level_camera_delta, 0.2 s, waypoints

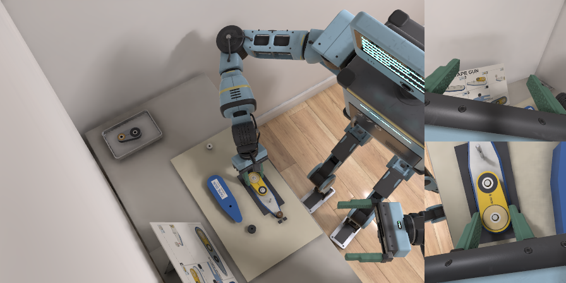R 122 1410 590, 19 92 -33, -85 -1 -52, 44. L 283 964 277, -100 7 1, 2 11 99, 110. Base. Camera 1444, -1 89 46, 100 2 0

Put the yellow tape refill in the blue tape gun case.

R500500500500499500514 L500499500500500500500 B499500500
